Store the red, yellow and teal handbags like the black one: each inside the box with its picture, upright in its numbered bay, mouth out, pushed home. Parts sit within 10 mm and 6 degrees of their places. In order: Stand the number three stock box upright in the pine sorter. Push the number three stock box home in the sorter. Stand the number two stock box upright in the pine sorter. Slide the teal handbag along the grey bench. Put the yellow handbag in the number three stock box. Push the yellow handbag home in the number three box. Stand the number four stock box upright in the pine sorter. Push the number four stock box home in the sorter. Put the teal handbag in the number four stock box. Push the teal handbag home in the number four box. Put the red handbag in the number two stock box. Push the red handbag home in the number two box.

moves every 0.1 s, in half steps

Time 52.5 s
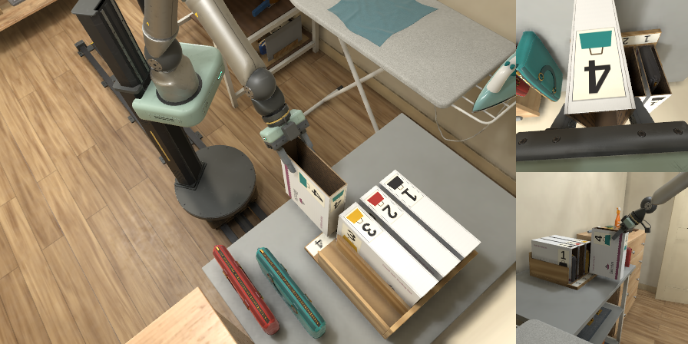C559 R496721380539577450580500560057e428623468

R431498450
R447500460
R472500479
hold
R498500499
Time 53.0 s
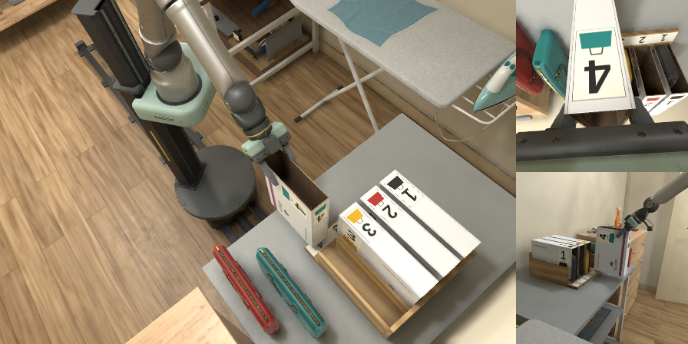C559 R487721373539577450579500561057e419622461

R498500499498500499500
hold
hold
R517496477491500495500
R535494453483500487500
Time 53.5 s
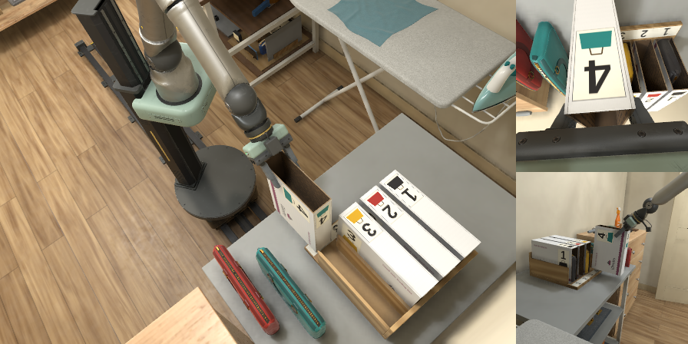C559 R489720370541573446579500561057e420623460

R544496440479500483500
R548494437475500482500
R548498441475500482500
R543504444476500480500
R536510450474500479500
